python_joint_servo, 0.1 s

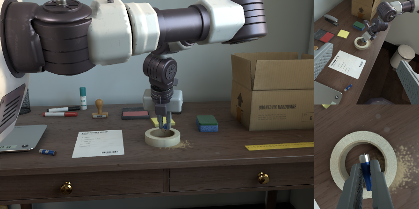R joints 111 74 -123 122 -64 -23 -30, 466 -419 44, 40 -11 -91, -28 -96 -1, 13. L joints 119 41 -47 138 -62 19 -36, 326 -14 463, 28 -82 -50, -96 -28 -8, 104. Torso joints 609. Camera -460 -310 379, 96 -9 -27, -9 -100 0
right.servo_j([1.939, 1.286, -2.142, 2.130, -1.118, -0.407, -0.521])
right.gripper.move(0.013)
left.servo_j([2.081, 0.723, -0.817, 2.408, -1.083, 0.326, -0.633])
left.gripper.move(0.104)
torso.move(0.609)

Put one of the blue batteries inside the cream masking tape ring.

right.servo_j([1.893, 1.272, -2.149, 2.091, -1.064, -0.427, -0.555])
right.gripper.move(0.009)
left.servo_j([2.080, 0.723, -0.817, 2.408, -1.084, 0.326, -0.634])
